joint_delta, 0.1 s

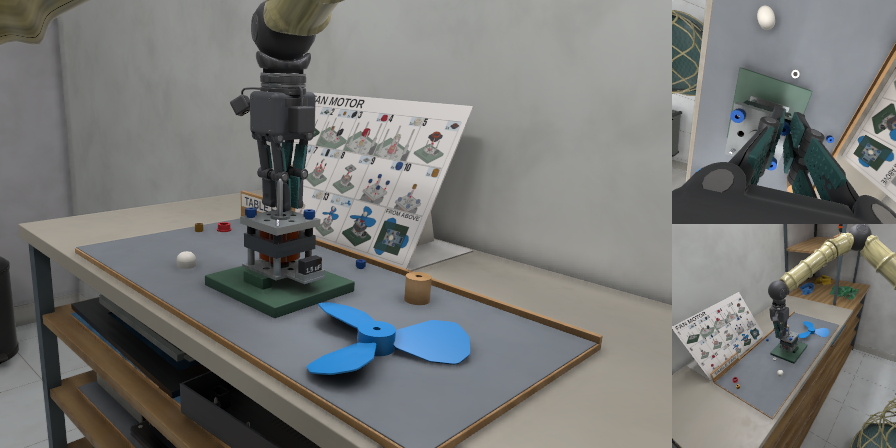R joints 128 32 50 101 -61 -69 -25, 748 -135 140, 0 0 -100, 98 -21 0, 11. Torso joints 517. Camera 52 -647 326, 83 50 -26, 52 -85 3

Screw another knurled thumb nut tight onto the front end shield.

R519486471500522519658497
